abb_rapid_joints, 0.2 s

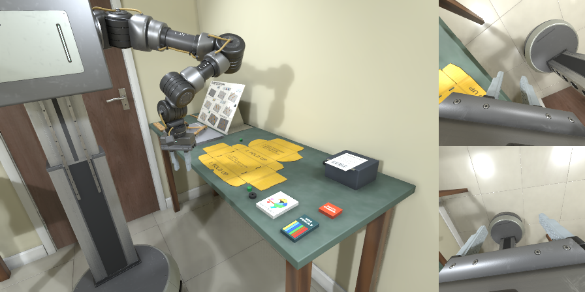R joints 91 25 -107 89 -73 1 154, 554 -212 999, 0 0 -100, 0 -100 0, 110. L joints 67 50 -109 132 -71 -35 -63, 294 303 893, 0 0 -100, -78 -63 0, 36. Torso joints 873. Base. Camera 988 26 1261, -78 49 -38, 57 82 -10
T_ROB_R: MoveAbsJ [90.8,25.2,-107.4,88.9,-72.9,1.1,153.8], vmax, fine, tool0;
T_ROB_R: g_MoveTo 110.0;
T_ROB_L: MoveAbsJ [66.9,50.1,-109.1,131.8,-70.8,-35.3,-62.7], vmax, fine, tool0;
T_ROB_L: g_MoveTo 35.8;
Set_torso [872.6];
Set_base [0.0,0.0,0.0];

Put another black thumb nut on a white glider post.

T_ROB_R: MoveAbsJ [90.8,25.0,-107.4,88.8,-73.0,1.1,153.8], vmax, fine, tool0;
T_ROB_L: MoveAbsJ [66.9,50.3,-109.0,131.6,-70.6,-35.2,-63.2], vmax, fine, tool0;
Set_base [51.6,3.1,7.3];
